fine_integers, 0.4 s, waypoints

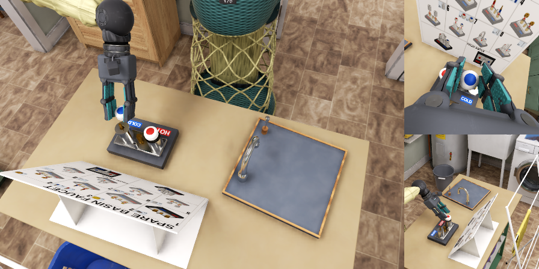R 730 -215 199, 65 1 -76, 1 -100 0, 37. Camera 1110 117 834, -47 -14 -87, -17 98 -7
72988,-21499,19872,-29365,-195,-10922,3740

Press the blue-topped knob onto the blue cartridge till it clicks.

72225,-24967,15700,-29597,537,-10987,2818
